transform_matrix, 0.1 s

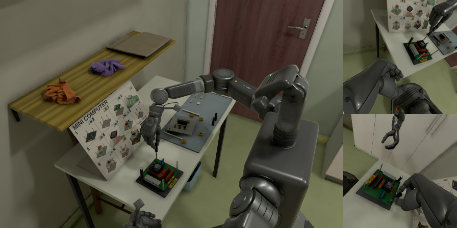R 504 -31 132, -15 0 -99, 6 100 0, 1, tips 15 35 124, 16 59 125, 7 44 66, -10 41 59, -22 41 54. L 333 255 95, -42 -66 -62, -90 23 37, 20, tips 15 -29 124, 21 -64 125, 4 -64 125, -12 -65 122, -27 -67 109. Base. Camera 43 653 990, 37 -67 -64, -87 -49 0
right matrix: -0.986 0.056 -0.155 0.504 0.056 0.998 0.004 -0.031 0.155 -0.004 -0.988 0.132; gripper: 0.001; thumb: 0.015 0.035 0.124; index: 0.016 0.059 0.125; middle: 0.007 0.044 0.066; ring: -0.010 0.041 0.059; little: -0.022 0.041 0.054
left matrix: 0.104 -0.900 -0.423 0.333 -0.720 0.226 -0.656 0.255 0.686 0.373 -0.625 0.095; gripper: 0.020; thumb: 0.015 -0.029 0.124; index: 0.021 -0.064 0.125; middle: 0.004 -0.064 0.125; ring: -0.012 -0.065 0.122; little: -0.027 -0.067 0.109
base: 0.000 0.000 0.000

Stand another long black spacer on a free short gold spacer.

right matrix: -0.987 0.059 -0.150 0.504 0.059 0.998 0.003 -0.031 0.150 -0.006 -0.989 0.128; gripper: 0.000; thumb: 0.016 0.040 0.122; index: 0.017 0.053 0.123; middle: 0.006 0.044 0.066; little: -0.021 0.041 0.054
left matrix: 0.103 -0.900 -0.423 0.333 -0.720 0.226 -0.656 0.255 0.686 0.372 -0.625 0.095; index: 0.021 -0.064 0.126
